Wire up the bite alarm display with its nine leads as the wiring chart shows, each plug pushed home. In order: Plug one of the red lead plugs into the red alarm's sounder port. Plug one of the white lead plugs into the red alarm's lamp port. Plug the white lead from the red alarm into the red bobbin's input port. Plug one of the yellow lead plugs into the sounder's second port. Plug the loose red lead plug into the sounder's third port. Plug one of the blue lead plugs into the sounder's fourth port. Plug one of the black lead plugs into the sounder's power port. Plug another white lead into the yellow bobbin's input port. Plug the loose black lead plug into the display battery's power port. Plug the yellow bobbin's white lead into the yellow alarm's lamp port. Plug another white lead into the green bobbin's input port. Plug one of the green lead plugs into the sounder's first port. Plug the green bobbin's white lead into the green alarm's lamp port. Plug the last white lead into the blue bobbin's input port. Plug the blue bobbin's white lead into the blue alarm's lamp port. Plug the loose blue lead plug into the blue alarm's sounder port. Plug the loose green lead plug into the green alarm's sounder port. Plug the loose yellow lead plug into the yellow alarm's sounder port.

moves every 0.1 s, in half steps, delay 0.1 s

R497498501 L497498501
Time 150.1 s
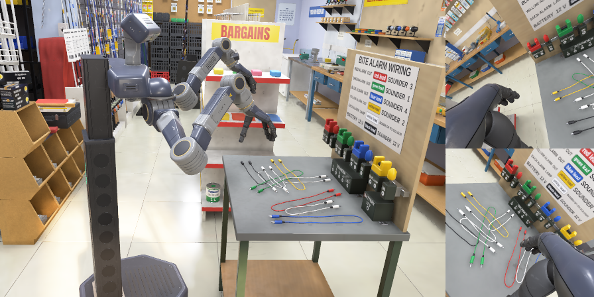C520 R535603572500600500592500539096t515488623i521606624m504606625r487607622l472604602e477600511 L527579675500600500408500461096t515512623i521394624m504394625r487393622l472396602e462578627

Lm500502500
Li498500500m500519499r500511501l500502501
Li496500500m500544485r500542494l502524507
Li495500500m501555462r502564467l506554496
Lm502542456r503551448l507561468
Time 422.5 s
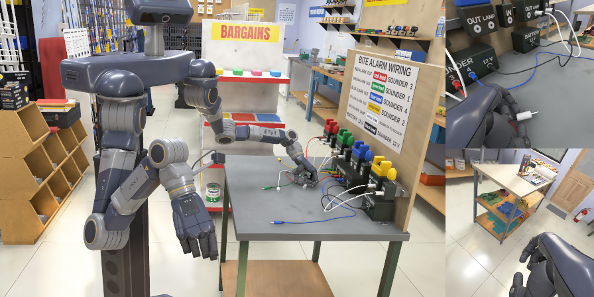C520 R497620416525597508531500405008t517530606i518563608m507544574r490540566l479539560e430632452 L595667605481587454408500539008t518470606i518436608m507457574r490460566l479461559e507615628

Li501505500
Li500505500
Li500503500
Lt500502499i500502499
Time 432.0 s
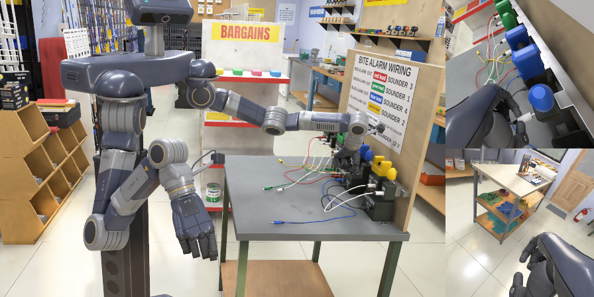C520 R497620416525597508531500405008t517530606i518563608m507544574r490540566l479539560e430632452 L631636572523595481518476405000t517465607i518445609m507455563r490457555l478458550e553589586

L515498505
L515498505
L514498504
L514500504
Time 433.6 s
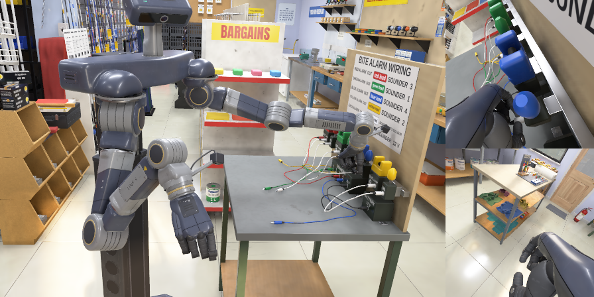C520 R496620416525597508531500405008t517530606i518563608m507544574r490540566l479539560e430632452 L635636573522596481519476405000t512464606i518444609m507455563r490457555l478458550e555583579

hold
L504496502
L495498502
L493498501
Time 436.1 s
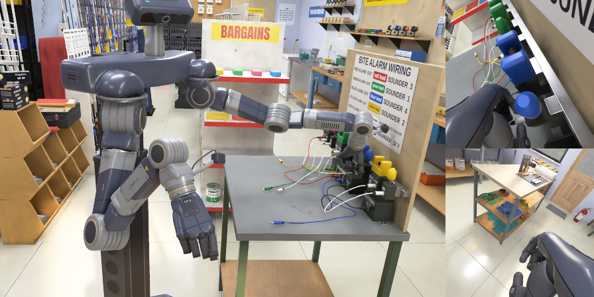C520 R497620416525597508531500405008t517530606i518563608m507544574r490540566l479539560e430632452 L635636573523595481519476405009t517470606i518436608m506456574r490459565l479461559e554585582

L473474501500502500500
L467470500500506500500
L463472503501512498500e489516543
L464484505503520499500
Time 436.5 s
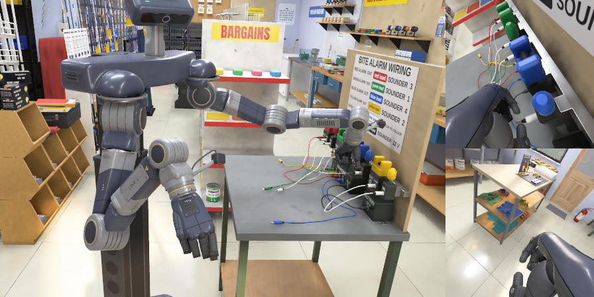C520 R497620416525597508531500405008t517530606i518563608m507544574r490540566l479539560e430632452 L631632573523595481517476404008t517470606i518436608m506456574r490460566l479461559e552589588

L467496509503526499500
L472504509502530496500
L475510511502534496500
L477512511502536496500
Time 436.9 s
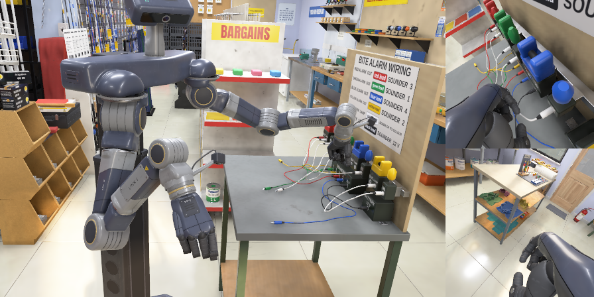C520 R497620416525597508531500405008t517530606i518563608m507544574r490540566l479539560e430632452 L623629574521595478498478402009t517470606i518436608m506456574r490460566l479461559e548595599

L478512510503536495500
L478510510503534495500
L477510511502534496500
L477512511500534496500e466520539
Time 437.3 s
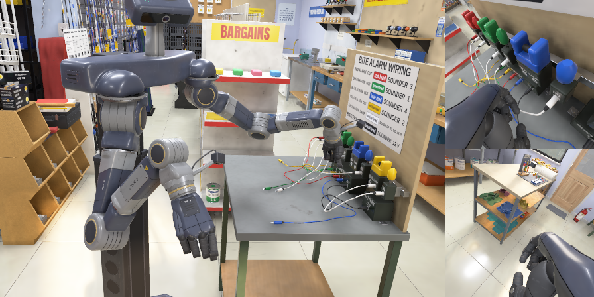C520 R497620416525597508531500405008t517530606i518563608m507544574r490540566l479539560e430632452 L619632576518595475471481406009t517470606i518436608m506456574r490460566l479461559e540602607

L478512510501536494500e462518540
L478510510501536494500
L478512510500534496500
L477512511500534496500
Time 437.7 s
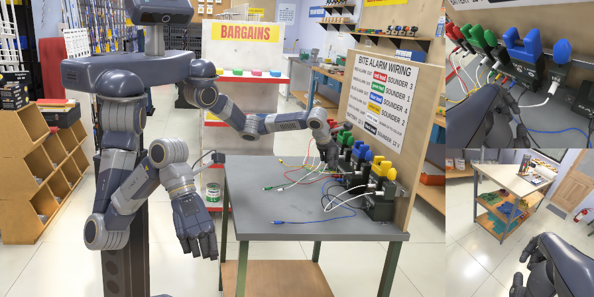C520 R497620416525597508531500405008t517530606i518563608m507544574r490540566l479539560e430632452 L614635579514595471446483418009t517470606i518436608m506456574r490460566l479461559e532606616

L478510510498536495500
L478510510498536495500
L478510510498534495500e460512525
L478512510498534495500e460510525
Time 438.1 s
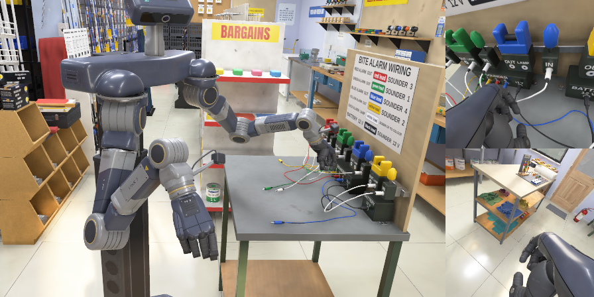C520 R497620416525597508531500405008t517530606i518563608m507544574r490540566l479539560e430632452 L609638581509594467425485436009t517470606i518436608m506456574r490460566l479461559e522611622

L480512510498534495500
L478512510498536495500
L478512510497536496500
L478512510497536496500
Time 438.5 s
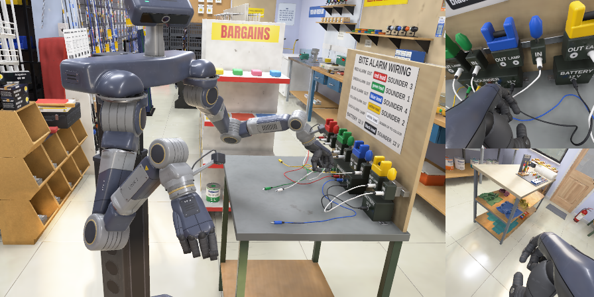C520 R497620416525597508531500405008t517530606i518563608m507544574r490540566l479539560e430632452 L605640583504593465410488458009t517470606i518436608m506456574r490460566l479461559e512614626

L478512510495536496500
L478512510495534496500e474498514
L478510510497534496500
L478510510497536496500
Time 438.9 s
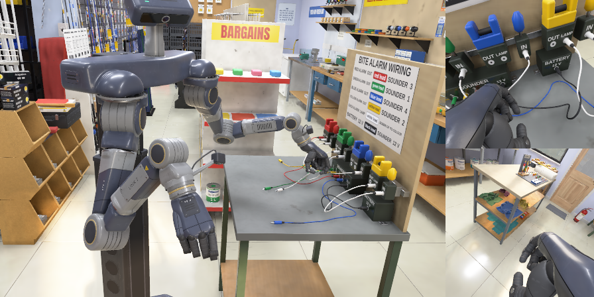C520 R497620416525597508531500405008t517530606i518563608m507544574r490540566l479539560e430632452 L600643584497592462402489481009t517470606i518436608m506456574r490460566l479461559e505615629

L480512510495536497500
L480512510495536497500
L478510510495536497500
L477510507495536497500
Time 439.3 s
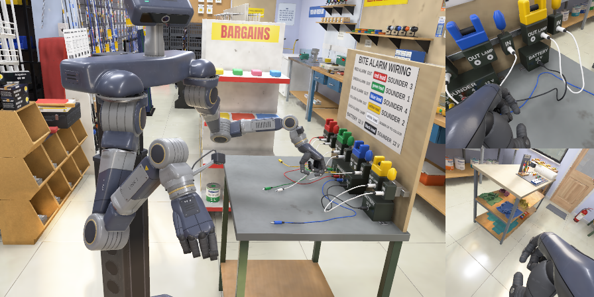C520 R497620416525597508531500405008t517530606i518563608m507544574r490540566l479539560e430632452 L595646586488591461401492512009t517470606i518436608m506456574r490460566l479461559e502615631

L479512508496536498500
L478512510496536498500
L479512508494536499500e511490505
L479510508494536499500e515488505
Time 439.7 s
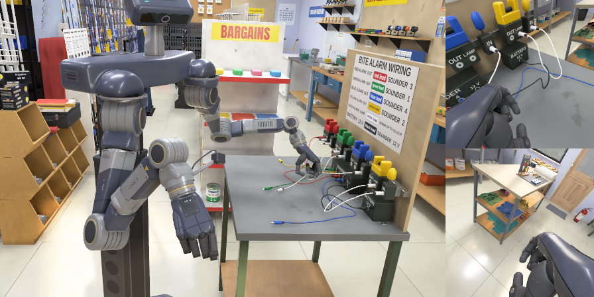C520 R497620416525597508531500405008t517530606i518563608m507544574r490540566l479539560e430632452 L591649588480590462407494536009t517470606i518436608m506456574r490460566l479461559e502614631

L478510510496536500500e519488502
L476512509496536500500e518490500
L472512509496536500500e518492500
L465512513496536500500e515492500
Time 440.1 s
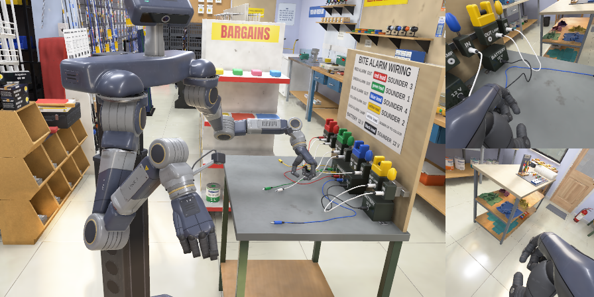C520 R497620416525597508531500405008t517530606i518563608m507544574r490540566l479539560e430632452 L585652590469589466423497563009t517470606i518436608m506456574r490460566l479461559e506612631

L462510515495534502500e513492501
L462508515495532502500e508492502
L464508512496528500500
L472506509497520501500
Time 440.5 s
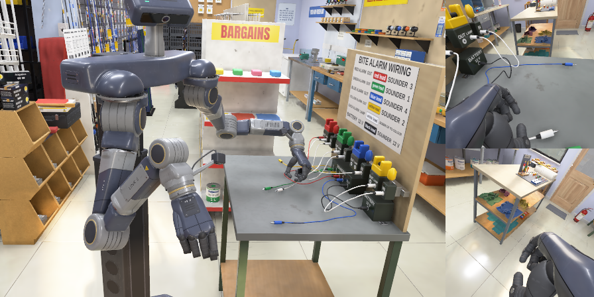C520 R497620416525597508531500405008t517530606i518563608m507544574r490540566l479539560e430632452 L577654594460587472442499581009t517470606i518436608m506456574r490460566l479461559e508610632

L482504505499512502500
L492500503
hold
hold
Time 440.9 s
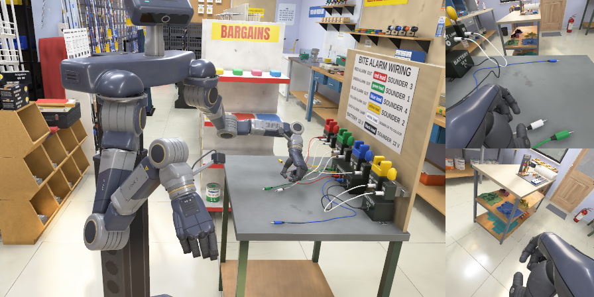C520 R497620416525597508531500405008t517530606i518563608m507544574r490540566l479539560e430632452 L573655595457587475450500587009t517470606i518436608m506456574r490460566l479461559e509610632

hold
L489508495500498500500
L480520491500496500500
L473532487500494500500
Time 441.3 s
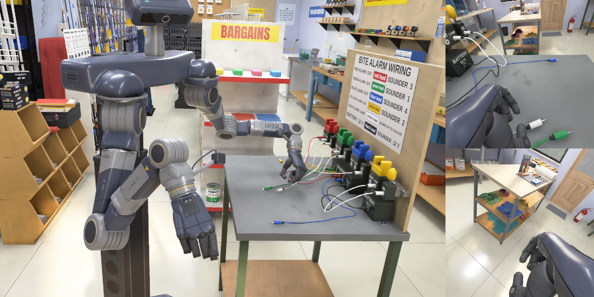C520 R497620416525597508531500405008t517530606i518563608m507544574r490540566l479539560e430632452 L573656595457587475450500587009t517470606i518436608m506456574r490460566l479461559e508611632

L469538486500494500500
L476536489500496500500
L487528494
L495520497
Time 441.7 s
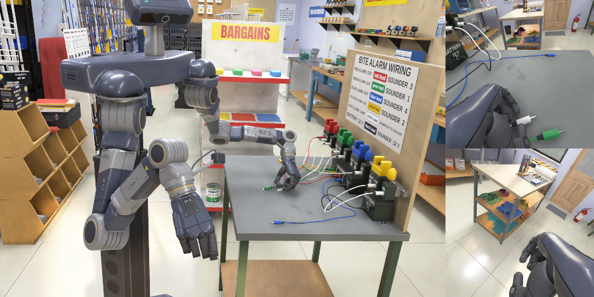C520 R497620416525597508531500405008t517530606i518563608m507544574r490540566l479539560e430632452 L567665592458587473446500584009t517470606i518436608m506456574r490460566l479461559e501616629

L498512499e499498502
L498506499
hold
Lt500500501
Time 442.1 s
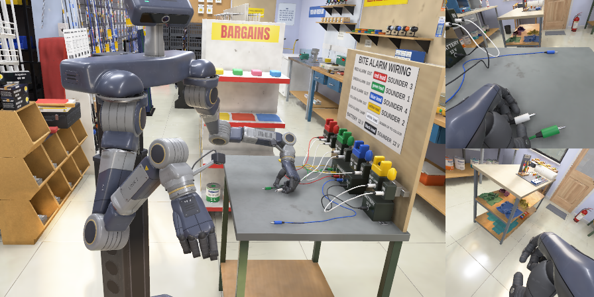C520 R497620416525597508531500405008t517530606i518563608m507544574r490540566l479539560e430632452 L567667592458587473447500585008t517470606i518436608m506456574r490460566l479461559e501617629

Lt500495500i500505500
hold
hold
Li501505500
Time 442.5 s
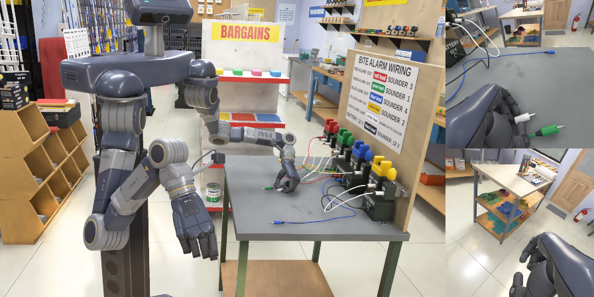C520 R497620416525597508531500405008t517530606i518563608m507544574r490540566l479539560e430632452 L567667592458587473447500585003t518466606i518440608m506456574r490460566l479461559e501617629

hold
Lt500503500i500501500
Lt500499499i500503499m500500499r500500499l500499499
Lt500497499i500504498m500500497r500500497l500500497
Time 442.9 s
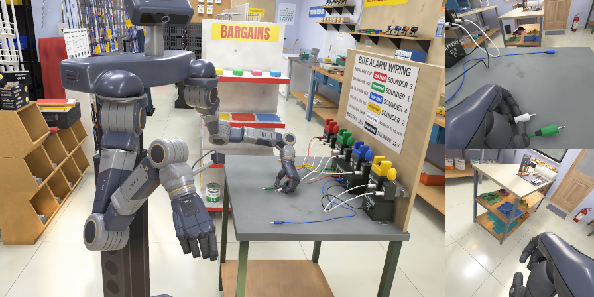C520 R497620416525597508531500405008t517530606i518563608m507544574r490540566l479539560e430632452 L567667592458587473447500585002t518467606i519443608m506456574r490460566l479461559e501617629

Ll501500497
Lt500496499m500500497r500500497l501500497
L497496501m500500497r500500497l501499497
L497490501m500500497
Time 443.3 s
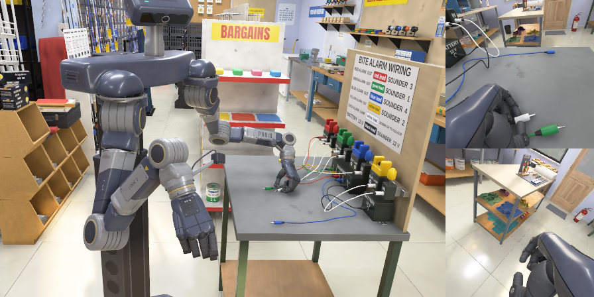C520 R497620416525597508531500405008t517530606i518563608m507544574r490540566l479539560e430632452 L567667592458587473447500585001t518466606i519443607m506456570r490460562l479461556e501617629

L499482502m500500497r500500497l500499498
L500476500t500498499i500502499m500500497r500499498
L498470499m500500499r500498499
L497466501l500500501
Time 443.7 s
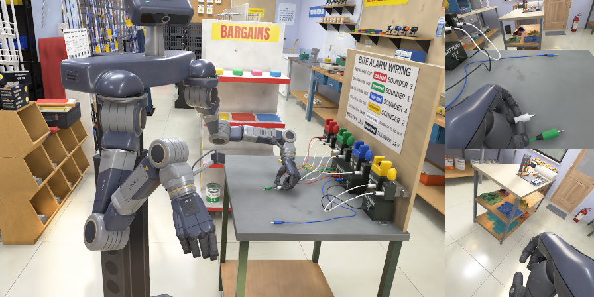C520 R497620416525597508531500405008t517530606i518563608m507544574r490540566l479539560e430632452 L567663592458587473447500585001t517466606i519443608m506456567r490460559l479460554e501616630

L497472501m500500501r499499501
hold
L498496499
hold
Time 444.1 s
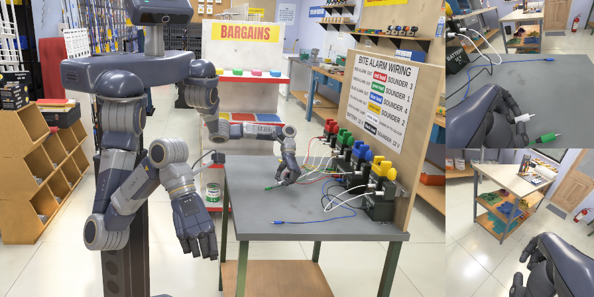C520 R497620416525597508531500405008t517530606i518563608m507544574r490540566l479539560e430632452 L567659592458587473447500584001t517466606i518443608m506456567r490458560l478460555e501615631

hold
L503496499500496500500t501495498i501505498m500500501
L510492498500490500500t501492496i502508496m500500499r500500499l500500499
L521486499502482501500t501491496i502509496m500499498r500499498l500499498
L527482499502476501500t501491496m500500497r500499497
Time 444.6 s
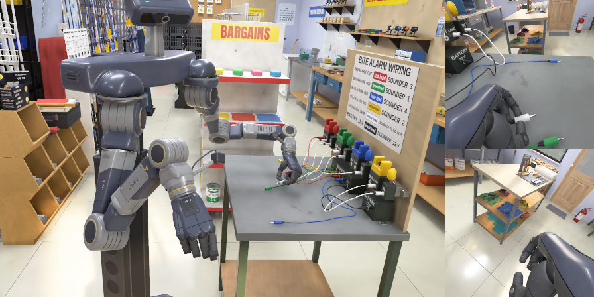C520 R497620416525597508531500405008t517530606i518563608m507544574r490540566l479539560e430632452 L569658591459586471442500582000t518465606i519444608m506456567r490459560l478460554e501615631

L531480499502470501500i501509495m500500497l501499498e497496505
L536478499502466501500m500499498r500499498l500499498
L533476500502464501500m500499498
L527478499502464501500
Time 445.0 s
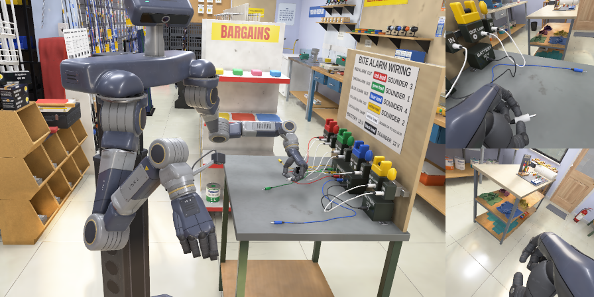C520 R497620416525597508531500405008t517530606i518563608m507544574r490540566l479539560e430632452 L577653591465587464425498566000t517465606i519444608m506455564r490457557l478458552e500615631

L522482499502464501500
L519482498501464503500
L518482500501464503500
L518484500502464501500e485502500
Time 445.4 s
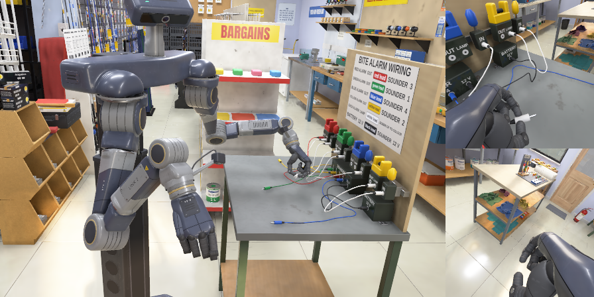C520 R497620416525597508531500405008t517530606i518563608m507544574r490540566l479539560e430632452 L582649591475586456409495542001t517465606i519444608m506455563r490457556l478458551e497617630

L516484499501464503500
L516482499501464503500
L517482497501466503500
L516484499499466502500
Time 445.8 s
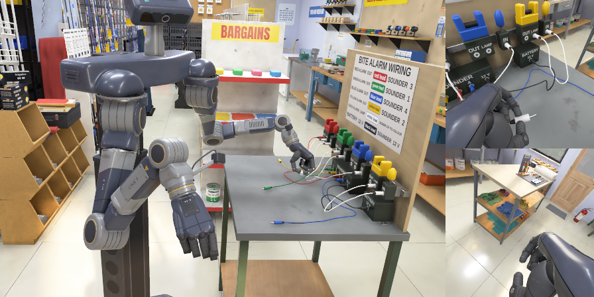C520 R497620416525597508531500405008t517530606i518563608m507544574r490540566l479539560e430632452 L587646590486586452401493516001t517465606i519444608m506455563r490457556l478458551e494618630

L516484499499464502500
L514484498501464503500e501502498
L515484496501464503500
L516482499501464503500
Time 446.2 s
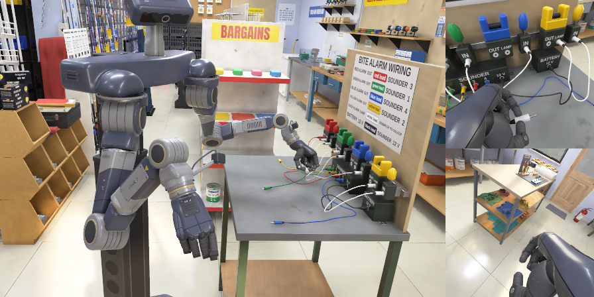C520 R497620416525597508531500405008t517530606i518563608m507544574r490540566l479539560e430632452 L592642590498586450401491489001t517465606i519444608m506455563r490457556l478458551e493619629

L518482500499464502500
L516484499499464502500
L515484496498464504500
L517482497499464502500e524498496
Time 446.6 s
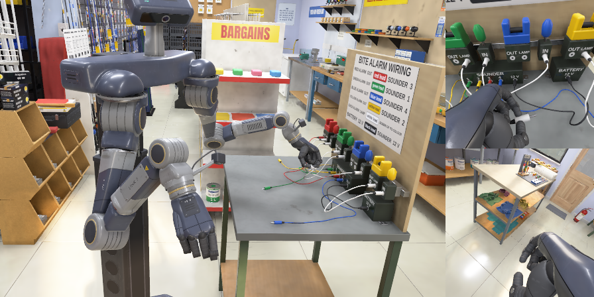C520 R497620416525597508531500405008t517530606i518563608m507544574r490540566l479539560e430632452 L596639589510586450408489462001t517465606i519444608m506455563r490457556l478458551e495620627

L517482497499464502500
L517482497497464501500
L517482497497464501500
L517484497499464502500
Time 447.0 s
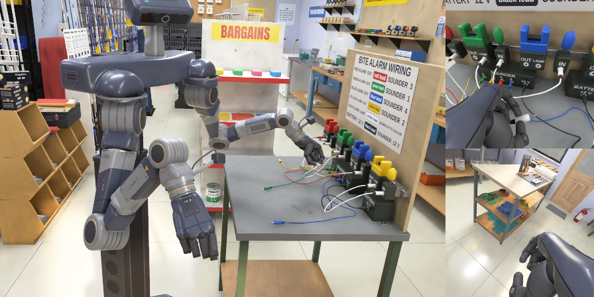C520 R497620416525597508531500405008t517530606i518563608m507544574r490540566l479539560e430632452 L601635589523586454422487438001t517465606i519444608m506455563r490457556l478458551e501620625

L517484497499464502500e541488493
L516484499496464503500
L516482499497464501500
L518484495497464501500
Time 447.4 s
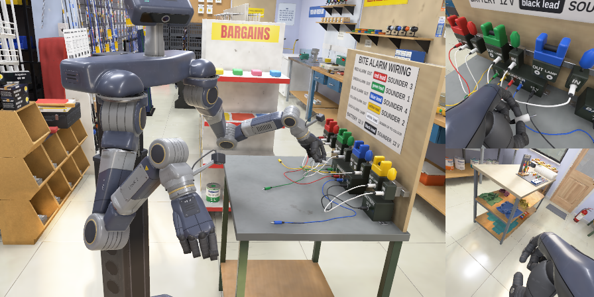C520 R497620416525597508531500405008t517530606i518563608m507544574r490540566l479539560e430632452 L606632589533585460443484420001t517465606i519444608m506455563r490457556l478458551e510618623

L521488497497464501500
L526494497499466502500
L530504496499466502500e550480477
L537510497497464501500e549480474
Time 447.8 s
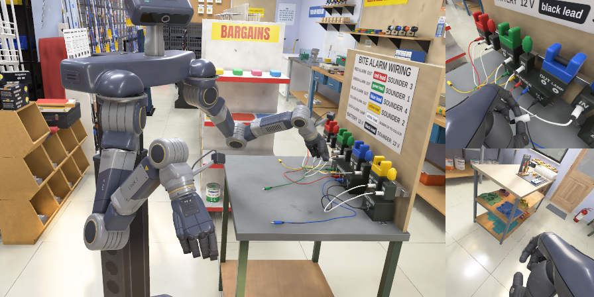C520 R497620416525597508531500405008t517530606i518563608m507544574r490540566l479539560e430632452 L611630588541585468463483409001t517465606i519444608m506455563r490457556l478458551e520616618

L541516497496464500500e548482467
L542518495497464501500e548482463
L537516495498468499500e544480463
L530512496498474499500t503489494i502510494r500500499
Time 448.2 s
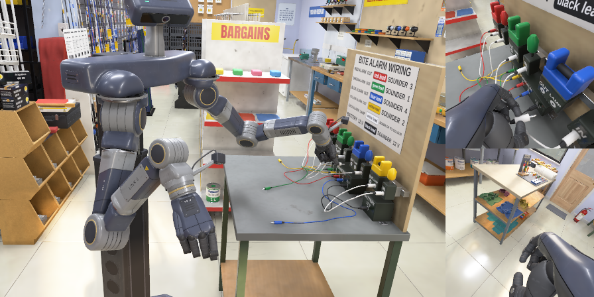C520 R497620416525597508531500405008t517530606i518563608m507544574r490540566l479539560e430632452 L621634588548585479493480402001t517465606i519444608m506455563r490457556l478458551e531612611

L521508499498482499500t502491495i501508495
L513506501500488500500i500509495
hold
L500498500t502491496
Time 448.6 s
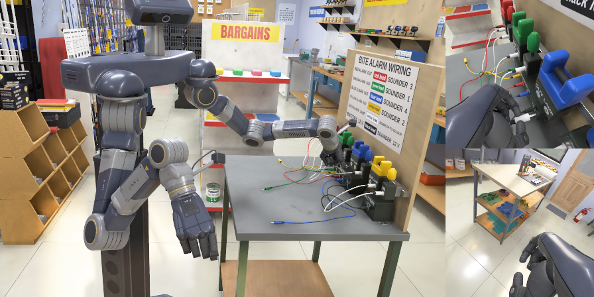C520 R497620416525597508531500405008t517530606i518563608m507544574r490540566l479539560e430632452 L626636588551585485506480402000t518465606i519444608m506455563r490457556l478458551e536609606

L498498499
hold
hold
hold
hold
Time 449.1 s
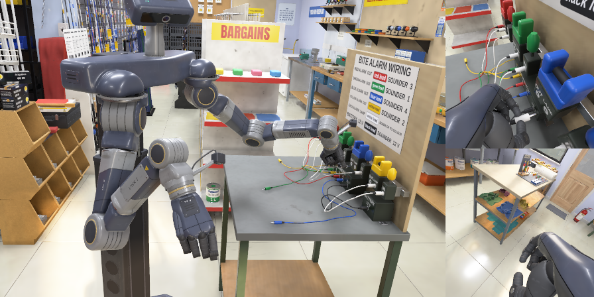C520 R497620416525597508531500405008t517530606i518563608m507544574r490540566l479539560e430632452 L626636588551585485505480402000t518465606i519444608m506455563r490457556l478458551e536608605

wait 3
L504498502499498502500
L510498502499498506500
L515498500500498509500
L517498501500498509500
